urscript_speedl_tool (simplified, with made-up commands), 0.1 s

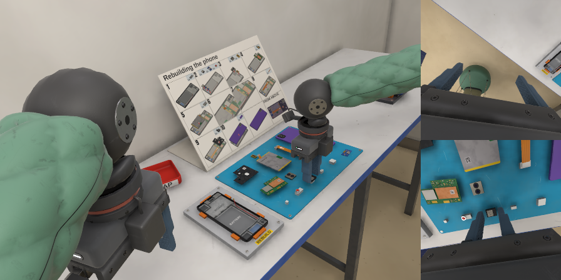R 188 543 686, 0 100 0, 72 0 69, 29. L -123 326 249, 0 100 0, 41 0 91, 110. Camera 569, -7 51 86, 99 13 0

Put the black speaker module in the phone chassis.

right: speedl(in_tool([0.001, 0.000, 0.005, 0.00, 0.00, 0.00]), a=5)
right: rq_move(188)
left: speedl(in_tool([0.000, 0.000, 0.000, 0.00, 0.00, 0.00]), a=5)
left: rq_move(0)
